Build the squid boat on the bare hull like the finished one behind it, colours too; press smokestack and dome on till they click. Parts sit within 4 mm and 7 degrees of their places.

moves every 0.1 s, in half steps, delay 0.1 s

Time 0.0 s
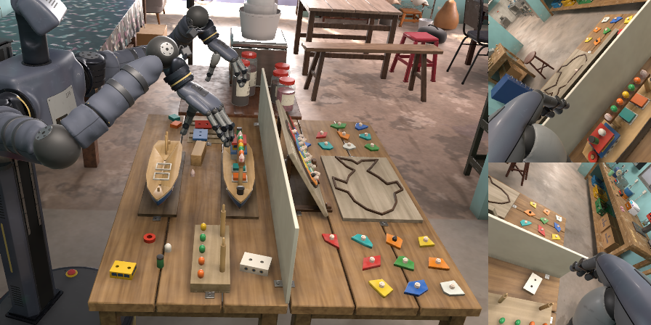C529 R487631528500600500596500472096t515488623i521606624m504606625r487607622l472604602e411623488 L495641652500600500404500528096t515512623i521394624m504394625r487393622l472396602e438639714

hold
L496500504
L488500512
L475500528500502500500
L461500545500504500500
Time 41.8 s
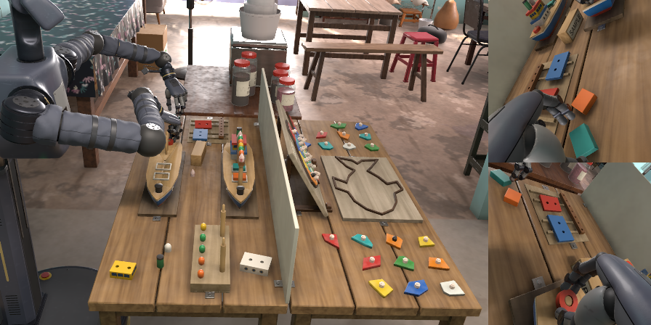C529 R445706668502600500575499566025t516527624i524565625m506568625r490543556l478541551e445659572 L441716756500600500436500577050t515484624i524420625m506420625r490459566l478461559e362642743

R502498498t500497500i500502500m500503500 L500526498t500498500i500503500m500503500r500501500
R500492498t499497500i500504500m500504500 L500524500t500497500i500505500m500505500r500500501l500500501
R500478500t499493500i500510500m500507500r500499502l500499501 L500514500
R500456500m500505500r500496504l501497503e506474502 L500506500t500496500i500505500m500505500
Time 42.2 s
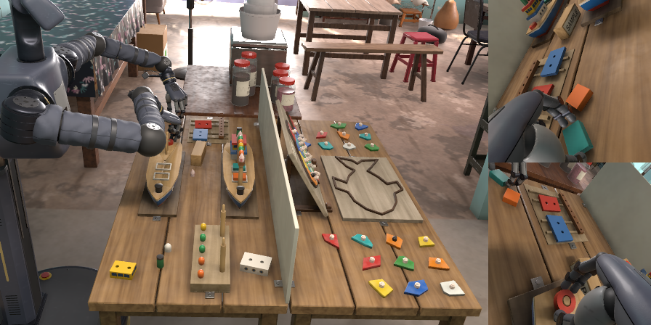C529 R446704668502600500575499566034t516522624i524570626m506573625r490543556l478541551e445658572 L441721756500600500436500577041t515481624i524425625m506425625r490460566l479461560e364643743

R498434500r500499505l501499505e508462504 Lt500501500i500501500m500505500
R500420498r500499503l501499504e512436502 Lt500497500i500502500m500501500
R504416492t500496500i500504500m500503500r499501505e514420494 Lt501488498i499506499m500504499r500500498l501500498
R515424470500496498500t500488500i500512500m500512500l500500502e517412466 Lt502478495i499510498m500507498r500500497
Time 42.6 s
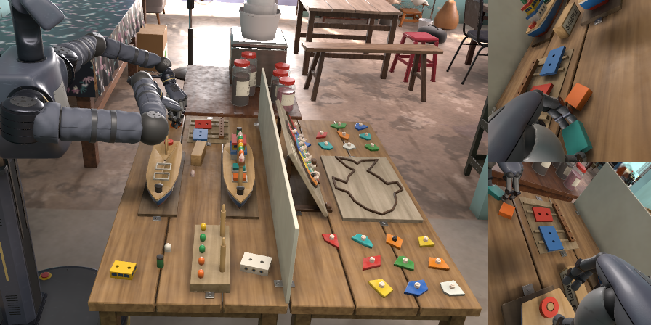C529 R446690668502600500575498566043t515518624i524576625m506576625r490541561l479539556e447650573 L441721756500600500436500577040t515481624i524426626m506426625r490460566l478461560e364643743

R527442445498494498500l500500502e519434442 L500498498t502477494i499511497m500509497r500500497l501500497
R539466421498492498500r500500502e516470418 L500488498t502477494i499513497m500511497r500500497
R546488407498490496500l500500502e514494402 L500478496r500500497l500500497
R548500403496488496500 L502462482500496500500r500500497
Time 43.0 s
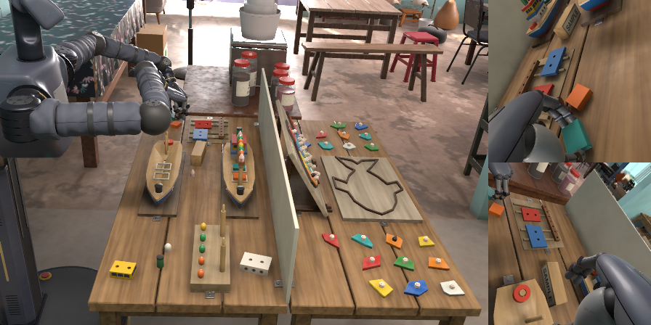C529 R454680652505600499571497571066t515507624i524587625m506587625r490541565l478539558e451636555 L441718756500600500436500577037t515479624i524427625m507427625r490460562l479461556e363642743

R546502403496488496500r500499501 L501450464500492500500m499511497r500500497l500500498
R546502405498490496500e492514396 L501452436500488500500r500500497l500499498
R546502403498490496500e484514400 L502462412500484500500
R546500403496488496500 L504466400500480500500r500499498l500499498
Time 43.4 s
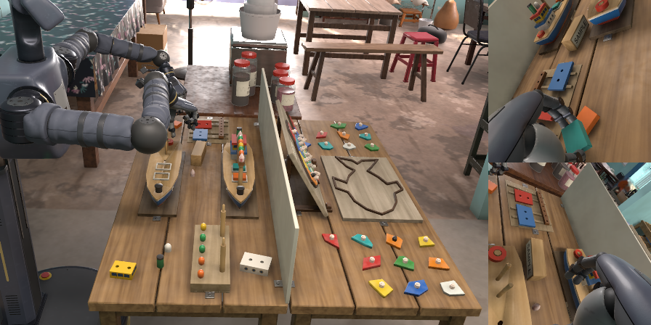C529 R465680630508600498564497577066t515506624i524587625m506587625r490540566l478539559e449639532 L441709743500600500429500571037t515479624i524427625m506427625r490460558l479460553e354639744

R548500403496488496500l501500500 L506466398500480500500
R548502405496490496500 L504468396498480500500
R548500405496490496500 L504466396498480500500r499499499l500499499
R546502405496490496500 L502466398498480500500
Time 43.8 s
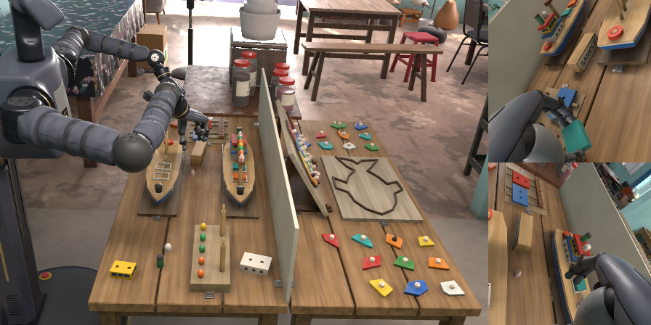C529 R474680612511599496558497581066t515506624i524587625m506587625r490540566l479539559e444640516 L443703723500600500420500560037t515479624i524427625m506427625r491459557l478459552e349637743

R546502403498490496500e459494431 L504468398498480500500
R548502403498490496500 L504468398498480500500t501477494r500498499
R548500403496490496500 L504466398498480500500
R548500405496488496500 L504466398498480500500
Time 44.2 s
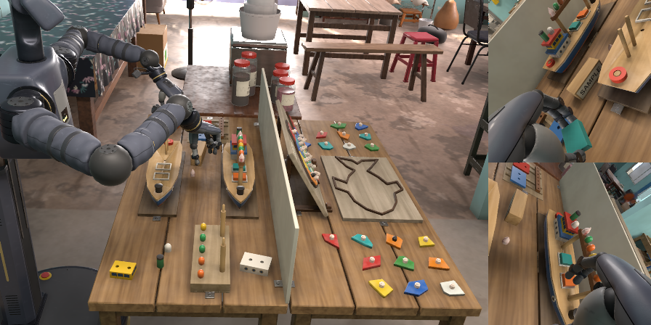C529 R485680590514599495552497586066t515506624i524587625m506587625r490540566l479539559e435640500 L443695700500600500412500548037t515479624i524427625m506427625r490457556l478458551e349637743

R548502405496488496500 L504468398500478500500
R548502405496490496500e484504480 L506468398500478502500e578502499
R546502403496490496500e471498471 L506468398498480502500
R546502403498488494500 L506468400498480500500e606498482
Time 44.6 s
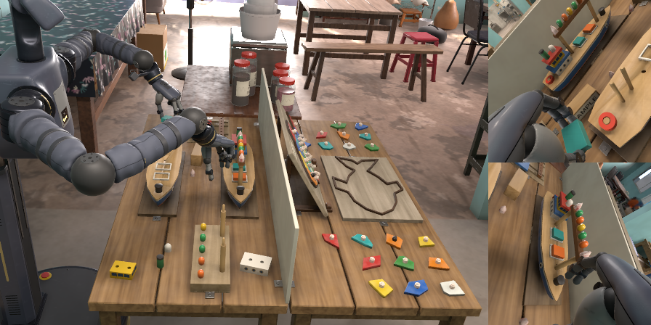C529 R496680569517598493544498590066t515506624i524587625m506587625r490540566l479539559e428641491 L445688678500600500406500534037t515479624i524427625m506427625r490457556l478458551e362639743

R548500403498488494500 L504468398500480500500
R548500403496490496500 L504466398500480500500
R546504403496490496500 L506468398500478500500
R548502405496488496500 L506468398500480500500
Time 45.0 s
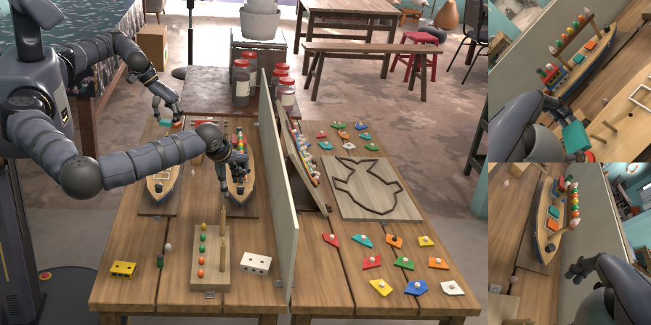C529 R506681548521597493537498593066t515506624i524587625m506587625r490540566l479539559e423641487 L446681655500600500402500519037t515479624i524427625m506427625r490457556l478458551e388638737

R548502405496488494500 L502468398498480502500e626472408
R546508407496488494500 L502472398498478502500e616468396
R542520411496488496500 L502484400500480500500e602476390
R533544433 L502520420500486500500
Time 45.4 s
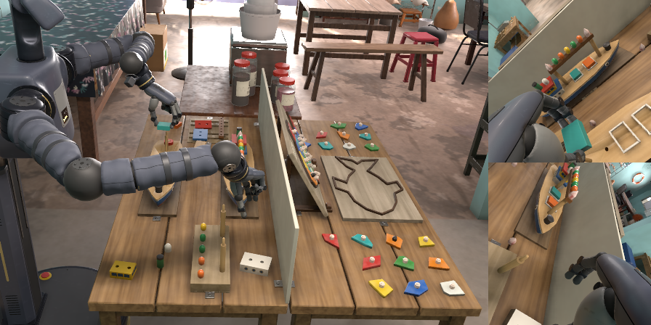C529 R518683525525596493527500596066t515506624i524587625m506587625r490540566l479539559e426643490 L447674630500600500400500502037t515479624i524427625m506427625r490457556l478458551e421632712

R521566458498496498500 L503554446500490500500
R510582480 L500576476
R504584496 L498584494
R500580500e498526506 L498582500e496544500
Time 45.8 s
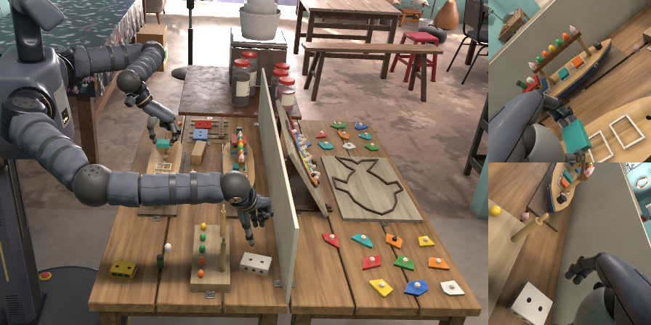C529 R521698519526596493525500597066t515506624i524587625m506587625r490540566l479539559e427648492 L447687623500600500400500497037t515479624i524427625m506427625r490457556l478458551e428637703

R498572502 L500572500
R498552500 L500550500t503477494
R500532500 L498530500
R500512500 L498514502
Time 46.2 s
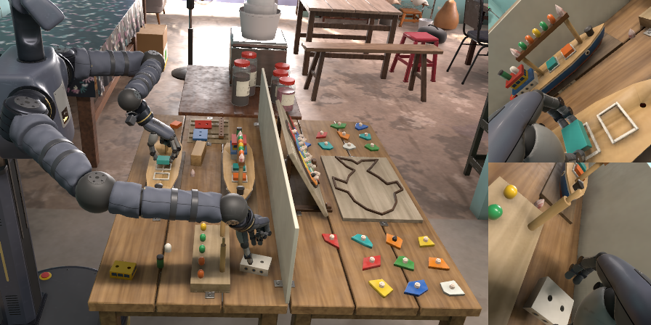C529 R521711519526596493525500597066t515506624i524587625m506587625r490540566l479539559e428654494 L447701623500600500400500497037t515479624i524427625m506427625r490457556l478458551e427646703

hold
hold
hold
L502500502496500504500
R500500500 L502502502490500508500
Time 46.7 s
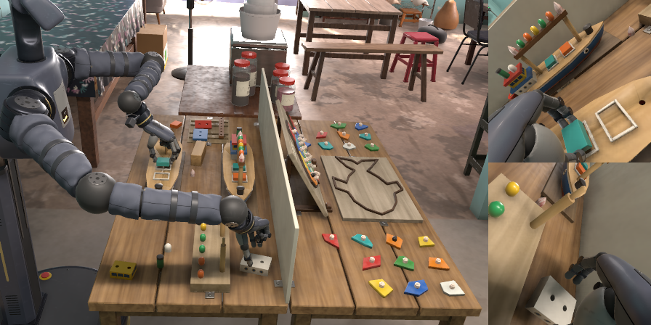C529 R521712519526596493525500597066t515506624i524587625m506587625r490540566l479539559e428655494 L447702623500600500400500497037t515479624i524427625m506427625r490457556l478458551e426647704

L502502504484500512500
L502502504484500512500
L502506504490500508500
L500510502
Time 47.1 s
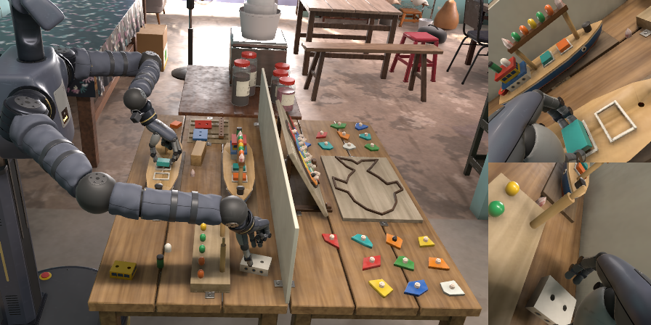C529 R521712519526596493525500597066t515506624i524587625m506587625r490540566l479539559e428655494 L447702623491599489400491498037t515479624i524427625m506427625r490457556l478458551e423649709

L502508502
L504504504
L504502504502500498500
L502502502506500494500
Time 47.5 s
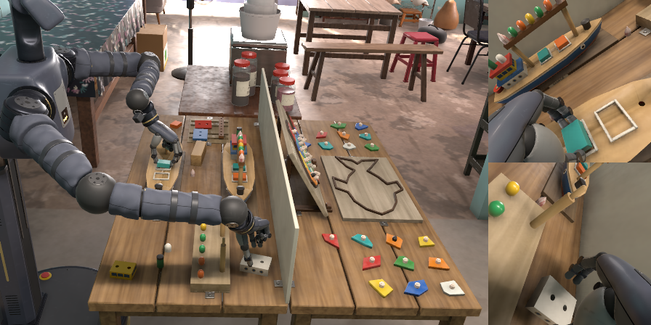C529 R521712519526596493525500597066t515506624i524587625m506587625r490540566l479539559e428655494 L448704624491599489400490498037t516479624i524427625m506427625r490457556l478458551e422650710

L500504498512500488500
L498504496518500484500
L498504496514500486500e519494472
L498504496508500492500
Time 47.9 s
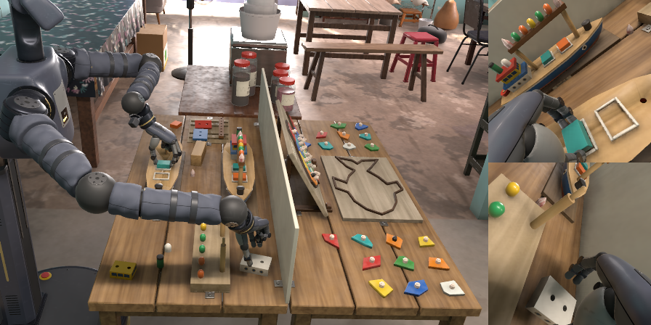C529 R521712519526596493525500597066t515506624i524587625m506587625r490540566l479539559e428655494 L447705624498600497400498498037t516479624i524428625m506428625r490457556l478458551e425650706

L498502498
hold
hold
R500506500t500501500i500499500m500499500 L500498500t501482496i499508499m500508498
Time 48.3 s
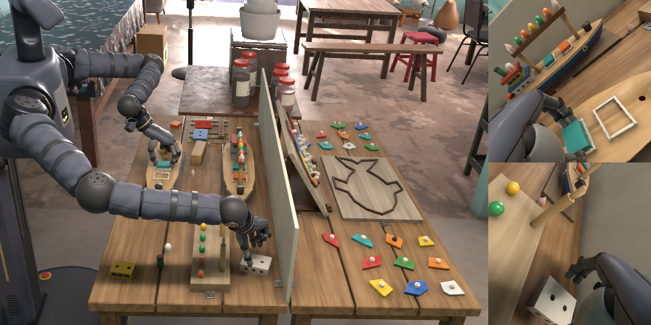C529 R521712519526596493525500597066t515506624i524587625m506587625r490540566l479539559e428655494 L447705623502600500400502498037t516479624i524428625m506428625r490457556l478458551e427649703

R500514500 Lt500494499i500503499m500503499
R500524502 Lt500501500i500499500m500499500
R500528502t500506500i500496500m500496500 L500498500t500502500i500498500m500498500
R498524500t500507500i500495500m500495500 L500490500t500503500i500497500m500497500
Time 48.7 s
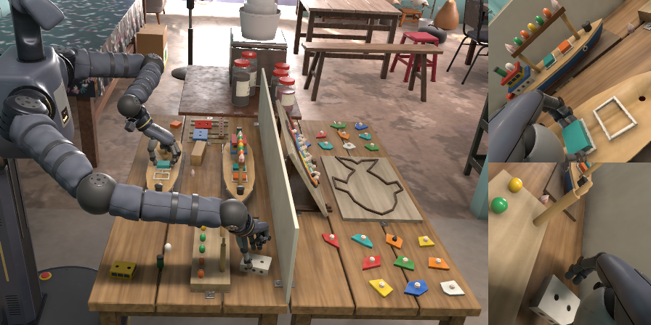C529 R521715519526596493525500597065t515507624i524587625m506587625r490540566l479539559e428656495 L447705623502600500400502498039t516481624i524427625m506427625r490457556l478458551e427649703

R498518498i500495500m500495500 L500480500t500504500i500496500m500496500
Rt500505500i500495500m500495500 L498458500t500505500i500495500m500495500r500502504l501502502
Rt500504500i500495500m500495500 L498438500r500501503l501502503
Rt500499500i500495500m500499500 L500424500r500502507l500502506e504454500
